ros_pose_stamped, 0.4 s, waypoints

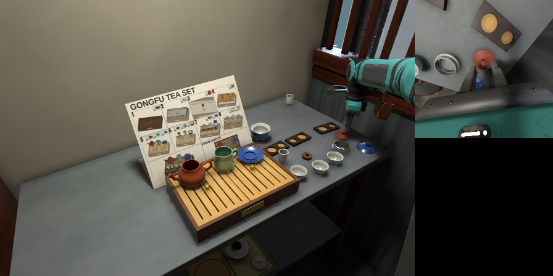R 636 -439 857, 0 0 -100, 69 -73 0, 33. Camera 76 397 1425, 76 -32 -57, -42 -90 -6
pose: {position: {x: 0.6357, y: -0.4394, z: 0.8570}, orientation: {x: 0.929, y: 0.370, z: 0.000, w: 0.001}}
gripper: {position: 0.0332}

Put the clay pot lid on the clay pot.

pose: {position: {x: 0.6384, y: -0.4382, z: 0.8276}, orientation: {x: 0.929, y: 0.370, z: 0.000, w: 0.001}}
